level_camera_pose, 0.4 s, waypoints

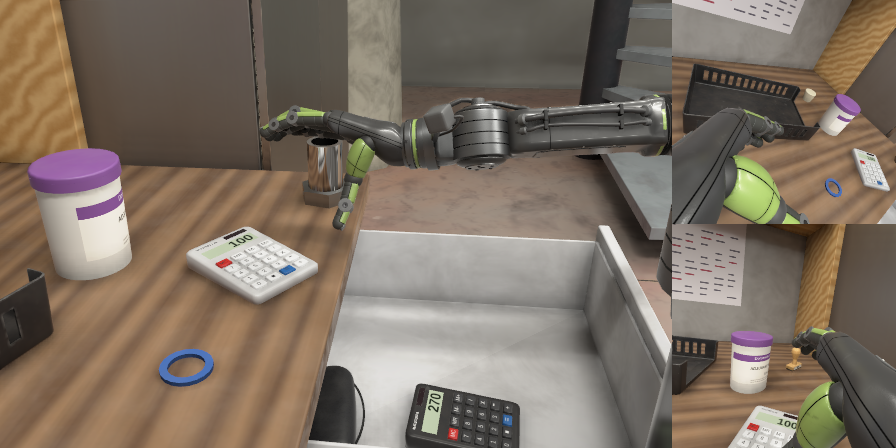R -51 301 741, -76 64 -15, -59 -57 57, 96, tips 15 -28 114, 21 121 114, 4 122 115, -13 122 111, -29 119 90. L -234 185 251, 36 51 78, 91 -2 -41, 96, tips 15 12 123, 21 -106 124, 4 -106 125, -13 -107 122, -28 -104 102. Camera 1260, -1 44 90, 100 2 0
R487575435424564485441443557096t500500500i500500500m500500500r500500500l500500500 L442546313536551578591498459096t500500500i500500500m500500500r500500500l500500500

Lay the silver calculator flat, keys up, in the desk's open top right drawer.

R481582435431571483427433516096t500499500l500500501 L441546313536551578591498459096
